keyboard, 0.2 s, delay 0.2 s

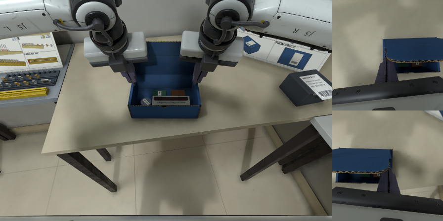R 95 343 375, -1 93 37, 99 6 -11, 2. L -106 344 376, 1 93 38, 99 -6 10, 2. Base. Head 0 54. Camera 1294, 0 81 59, 100 0 0

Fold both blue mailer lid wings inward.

R> d1 f12 s6 i7 q1 l1 x2 L> a1 f13 s6 i6 e1 j1 x2
